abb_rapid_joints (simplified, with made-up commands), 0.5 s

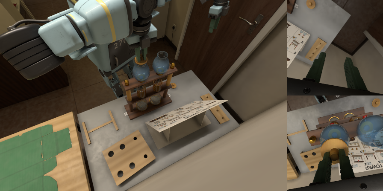R joints 136 33 -91 122 -59 91 -71, 309 -107 1211, 2 -1 -100, 35 94 0, 16. L joints 104 75 -69 117 94 -103 42, 400 386 1160, 18 0 -98, 0 100 0, 38. Torso joints 497. Base. Camera 612 -408 1604, -36 37 -86, 72 69 0
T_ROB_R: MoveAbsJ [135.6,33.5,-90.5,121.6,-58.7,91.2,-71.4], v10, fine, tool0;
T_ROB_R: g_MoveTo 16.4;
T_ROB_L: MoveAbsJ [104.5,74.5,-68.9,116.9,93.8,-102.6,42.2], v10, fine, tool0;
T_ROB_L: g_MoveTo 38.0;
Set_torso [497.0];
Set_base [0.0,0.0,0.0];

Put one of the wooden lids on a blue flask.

T_ROB_R: MoveAbsJ [135.6,33.7,-92.0,122.7,-59.6,89.6,-71.3], v30, fine, tool0;
T_ROB_R: g_MoveTo 0.1;
T_ROB_L: MoveAbsJ [104.6,74.5,-68.9,116.9,93.9,-102.7,42.3], v10, fine, tool0;
Set_base [0.0,-0.1,0.0];
